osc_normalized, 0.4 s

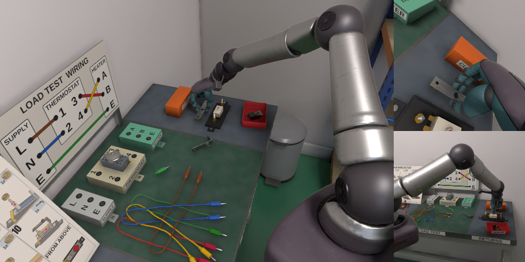R 690 -70 24, 0 0 -100, 82 57 0, 17, tips 15 29 124, 24 61 125, 7 60 126, -10 40 59, -21 39 54. Camera -27 422 696, 62 -40 -67, -57 -82 -4

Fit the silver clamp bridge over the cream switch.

[-0.128, -0.088, 0.235, 0.000, 0.003, 0.014, 0.97, 0.000, 0.000, 0.000, 0.000, 0.000, 0.000, 0.000, 0.000, 0.000, 0.000, 0.000, 0.000, -0.002, 0.007, -0.007]
